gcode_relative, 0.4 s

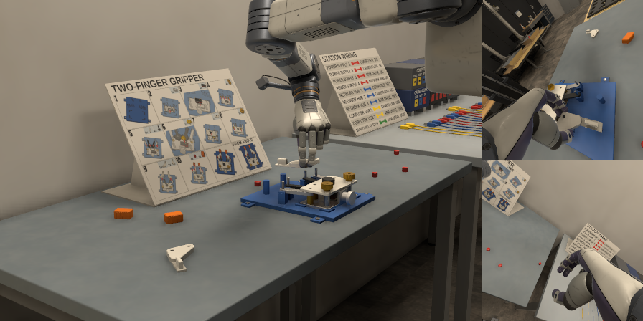R 340 -501 1130, 0 0 -100, 100 0 0, 33, tips 15 23 124, 24 71 125, 7 70 125, -10 40 66, -21 39 60. L 469 7 884, 0 0 -100, 76 -65 0, 33, tips 15 -22 125, 24 -70 126, 6 -70 125, -10 -42 58, -22 -40 53. Base. Camera -419 1133 1233, 68 -70 -24, -72 -69 -2

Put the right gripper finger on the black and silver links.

T2 G91 G1 X-0.2 Y0.1 Z-0.7 A0.2 B0.0 C-0.3 S18.4
